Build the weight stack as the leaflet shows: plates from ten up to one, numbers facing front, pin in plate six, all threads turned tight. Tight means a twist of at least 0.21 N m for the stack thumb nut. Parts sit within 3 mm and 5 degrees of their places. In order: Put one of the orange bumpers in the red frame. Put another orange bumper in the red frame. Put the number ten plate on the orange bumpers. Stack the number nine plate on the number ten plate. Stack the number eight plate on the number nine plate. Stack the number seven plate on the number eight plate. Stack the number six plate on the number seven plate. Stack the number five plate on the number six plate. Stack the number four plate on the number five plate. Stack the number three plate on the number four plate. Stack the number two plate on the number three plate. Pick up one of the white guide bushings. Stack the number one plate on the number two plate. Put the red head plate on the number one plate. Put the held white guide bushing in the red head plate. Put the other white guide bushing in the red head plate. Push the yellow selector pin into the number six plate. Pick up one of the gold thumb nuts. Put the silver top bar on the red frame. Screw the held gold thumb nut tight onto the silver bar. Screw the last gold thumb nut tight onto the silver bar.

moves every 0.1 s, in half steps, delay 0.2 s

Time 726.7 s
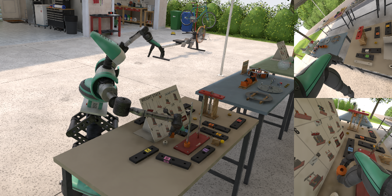C521 R550709637468590529566499575029t515525624i523569625m506569625r490541557l479540552e469656605 L523624794499600499401499490096t515512623i521394624m504394625r487393622l472396602e449621843

R500372500r500502499l500501499e500470500
R500370502
R502372500500502502500
R510370501502506500500
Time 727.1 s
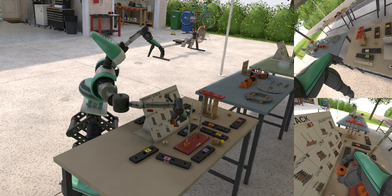C521 R550687637468590529566499575029t515525624i523569625m506569625r490542556l478541551e468651605 L523623794500600499401500490096t515512623i521394624m504394625r487393622l472396602e449621843

R520374499502518500500
R532380498500530500500
R552390498500548500500e523458522
R570408499500564500500e519456519
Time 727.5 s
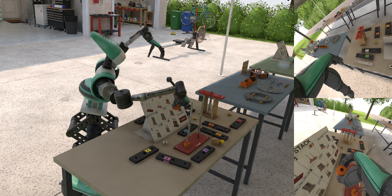C521 R553661637471590532573499569029t515525624i523569625m506569625r490543556l478542551e471646607 L523624794499600499401499490096t515512623i521394624m504394625r487393622l472396602e449621843

R582434498500574500500
R586458498500578500500
R590470500500578498500
R588478500500580498500
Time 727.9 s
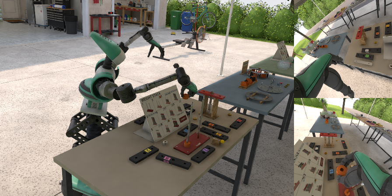C521 R570643637489590542597500524029t515525624i523569625m506569625r490543556l478542551e476637612 L523624794500600499401499490096t515512623i521394624m504394625r487393622l472396602e449622843

R586482500498580498500
R586480502498578498500e531464538
R582484504498572498500
R572486503498564498500
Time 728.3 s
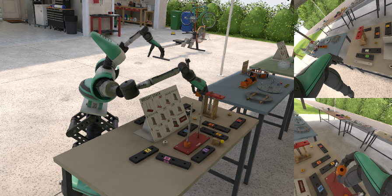C521 R588639637513590542595500470029t515525624i523569625m506569625r490543556l478542551e481632617 L523623793500600499401499490096t515512623i521394624m504394625r487393622l472396602e449621843

R554492504498548500500
R536494503500534500500
R518500499
R506502498498506500500
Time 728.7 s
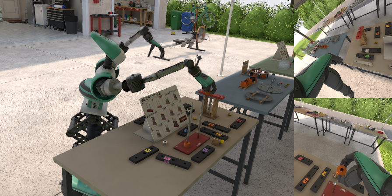C521 R600636637526590535581500441029t515525624i523569625m506569625r490543556l478542551e487627625 L523624794499600499401499490096t515512623i521394624m504394625r487393622l472396602e449621843

hold
hold
R498500500500500498500
hold
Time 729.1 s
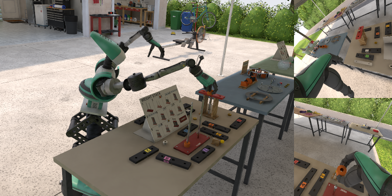C521 R601636637528590533577499437029t515525624i523569625m506569625r490543556l478542551e489626628 L523624794500600499401499490096t515512623i521394624m504394625r487393622l472396602e449621843

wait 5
R500500502
hold
hold
hold
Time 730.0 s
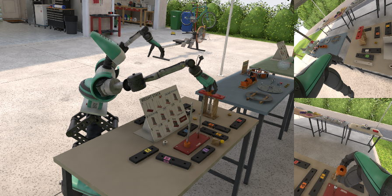C521 R601636637529590533577499437029t515525624i523569625m506569625r490543556l478542551e489626628 L523624794499600499401499490096t515512623i521394624m504394625r487393622l472396602e449621843

R492504505500500502500
R483512513
R475520520500500502500
R470522522500500502500
R472520522
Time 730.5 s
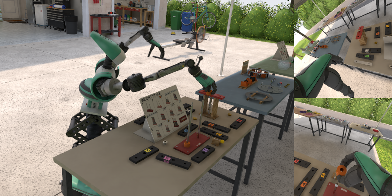C521 R600638639528590533577499437029t515525624i523569625m506569625r490543556l478542551e488627626 L523624794499600499401499490096t515512623i521394624m504394625r487393622l472396602e449621843

R479514519
R487508511
hold
R498500500500500502500
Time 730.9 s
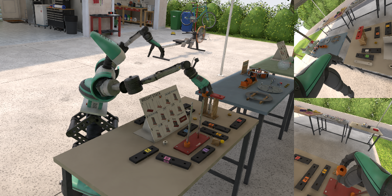C521 R594642643528590533577500437029t515525624i523569625m506569625r490543556l478542551e484629621 L523624794499600499401499490096t515512623i521394624m504394625r487393622l472396602e449621843

R500498500
R500498500
hold
R500504500
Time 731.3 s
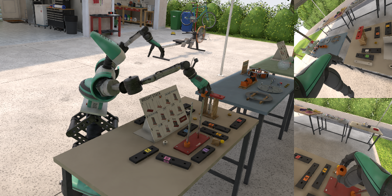C521 R594642643527591533577500437029t515525624i523569625m506569625r490543556l478542551e484629621 L523624794499600499401499490096t515512623i521394624m504394625r487393622l472396602e449621843

R500508498
R500510500e496498498
R498508500
R498508502
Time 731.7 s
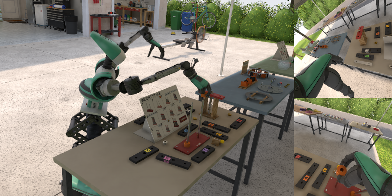C521 R594643643527591533577500437029t515525624i523569625m506569625r490543556l478542551e484629621 L523624794499600499401499490096t515512623i521394624m504394625r487393622l472396602e449621843

R498510500
R500512500
R500510498
R500510500
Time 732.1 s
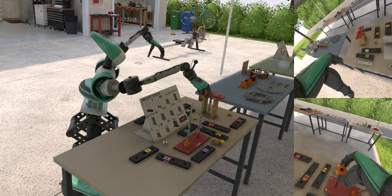C521 R594645643527590533577500437029t515525624i523569625m506569625r490543556l478542551e483629620 L523624794499600499401499490096t515512623i521394624m504394625r487393622l472396602e449621843

R500510500
R498510500
R498510500
R500510500
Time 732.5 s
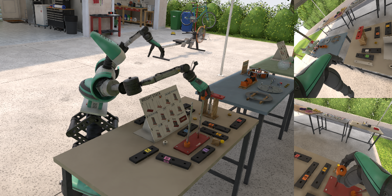C521 R594647643527591533577500437029t515525624i523569625m506569625r490543556l478542551e483630619 L523624794499600499401499490096t515512623i521394624m504394625r487393622l472396602e449621843

R500508500
R500504500
hold
hold
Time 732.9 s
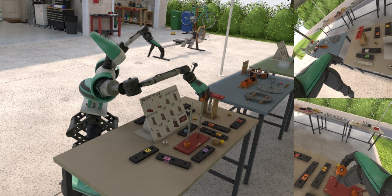C521 R594650643527590533577500437029t515525624i523569625m506569625r490543556l478542551e483631619 L523624794499600499401499490096t515512623i521394624m504394625r487393622l472396602e449621843

R498516500
R498538500
R500570500
R500592500e487528481
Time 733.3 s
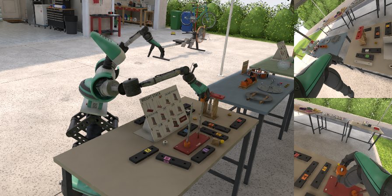C521 R594653643527591533577500437029t515525624i523569625m506569625r490543556l478542551e482632618 L523624794500600499401499490096t515512623i521394624m504394625r487393622l472396602e449621843

R500612500e487532481
R498616500e493532483
R500620500502498500500e499534490
R500620500e502532494
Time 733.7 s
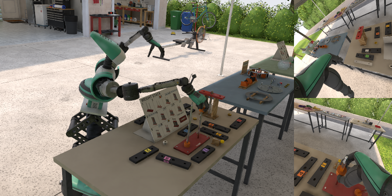C521 R594671643527590533577500437029t515525624i523569625m506569625r490543556l478542551e481637615 L523624794499600499401499490096t515512623i521394624m504394625r487393622l472396602e449621843

R498622500e502532496
R498618500
R498610500
R500598500
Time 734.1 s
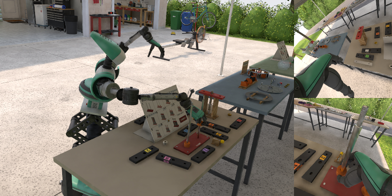C521 R594696643526590534578501437029t515525624i523569625m506569625r490543556l478542551e481644614 L523623794500600499401499490096t515512623i521394624m504394625r487393622l472396602e449621843

R500574502
R500548502
R500528500
R498520500
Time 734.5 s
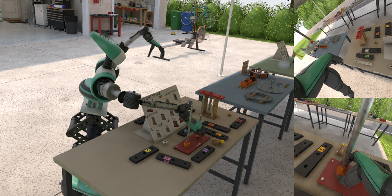C521 R594714644526590534578501437029t515526624i523569625m506569625r490543556l478542551e483650615 L523624794499600499401499490096t515512623i521394624m504394625r487393622l472396602e449621843

R498512500
hold
hold
R500500500t501505499i500498500m500498500
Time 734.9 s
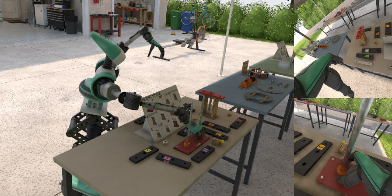C521 R594718644527590534578501437029t515526624i523569625m506569625r490543556l478542551e484652615 L523623794500600499401499490096t515512623i521394624m504394625r487393622l472396602e449621843

Rt499500500i499500500m500499500
Rt500499500i500501500m500501500
Rt500498500i500502500m500502500
Rt500498500i500502500m500503500
Rt500497500i500503500m500503500
Rt500491500i500508500m500508500r500500503l500499503
Rt500491500m500508500r500499504
R500490500i500506500r500497505l501498506e500492500
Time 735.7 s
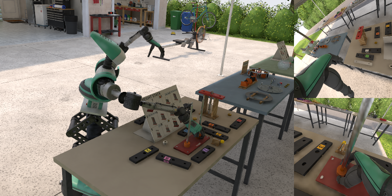C521 R594718644526590534578501437039t515521625i523574625m506574625r490543556l478542551e484652615 L523624794499600499401499490096t515512623i521394624m504394625r487393622l472396602e449621843

R500474500r500498505l500499503e496486498
R500450500r500500504l500500503e494480496
R500424500r500501503l500500502
R498400500r500500502
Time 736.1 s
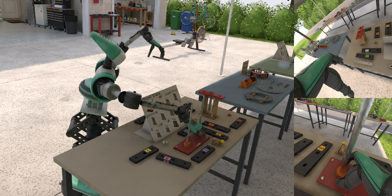C521 R594715644527590534578501437051t515514624i523580625m506580625r490540562l478540556e484650615 L523624794499600499401499490096t515512623i521394624m504394625r487393622l472396602e449621843

R500382500r500500502
R500374500l500500501e490466497
R500370500r500499501e494458502
R500370500r500499501
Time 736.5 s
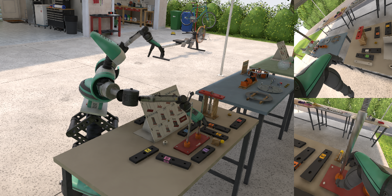C521 R594691643527590534578501437052t515514624i523580625m506580625r490541565l478540558e481644614 L523623794499600499401499490096t515512623i521394624m504394625r487393622l472396602e449621843

R500370500
R500372502l501499501
R500372502
R499372508498500500500e512452529
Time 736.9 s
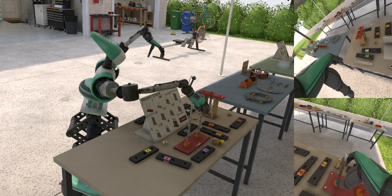C521 R594668643527590534578501437052t515513624i523580625m506580625r490540566l478540559e481638615 L523624794499600499401499490096t515512623i521394624m504394625r487393622l472396602e449621843

R497374520496500502500e517446539
R493382542494500504500e523442550
R489402571489500507500
R485428597485500509500
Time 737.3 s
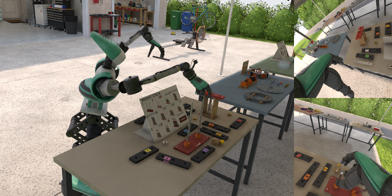C521 R593642646526591533578501437052t515513624i523580625m506580625r490540566l479539560e483629620 L523624794499600499401499490096t515512623i521394624m504394625r487393622l472396602e449621843

R482460617483500513500
R481488625483500515500e529466578
R481506629481498515500e526470582
R479518627481498513500e526476584
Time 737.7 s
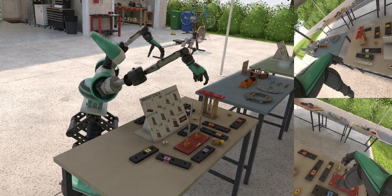C521 R590630666519595523578500437052t515513624i523580625m506580625r490540566l479539560e489619633 L523624794499600499401499490096t515512623i521394624m504394625r487393622l472396602e449621843

R479518627483498513500e526482592
R479520621483498513500e523490596
R482518611485498513500e519496598
R486516589487500509500
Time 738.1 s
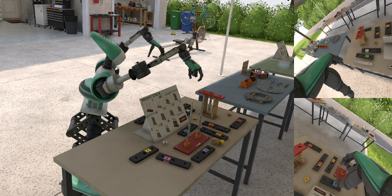C521 R586633691509599511579500438052t515513624i523580625m506580625r490540566l479539560e495614651 L523624794499600499401499490096t515512623i521394624m504394625r487393622l472396602e449621843

R489512563491500507500
R493506536496500504500
hold
hold
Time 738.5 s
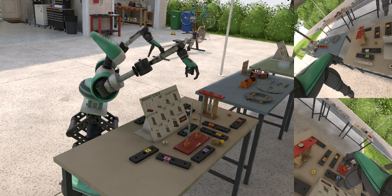C521 R583637708503600503579500438052t515513624i523580625m506580625r490540566l479539560e498614670 L523624794499600499401499490096t515512623i521394624m504394625r487393622l472396602e449621843

R500498498
hold
hold
Rt500499500i500502500
Rt500494501i500508502m500504501r500499505l500500501
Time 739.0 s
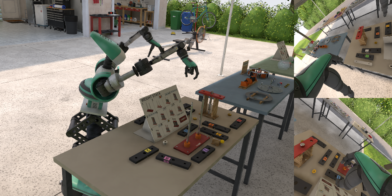C521 R583636708503600503579500438052t515513624i523580625m506580625r490540566l479539560e498614670 L523624794499600499401499490096t515512623i521394624m504394625r487393622l472396602e449621843

Rt500485501i499515501m499513501r499501524l501498514
Rt500478499i498521499m499521500r497526550l499510538
Rt500480497i498515498m498521499r497557550l493541547
Ri498511498r499558531l491562530
Rt500495499r500540507l494552507
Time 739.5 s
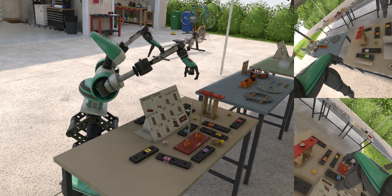C521 R583636708503600503579500438087t515496625i522599626m505596626r489548605l479540586e498614670 L523624794499600499401499490096t515512623i521394624m504394625r487393622l472396602e449621843

Ri500502499m500502500r500517498l499527495
Rr500511498l501510496
Rl501505498
Rl500504498 B500502500
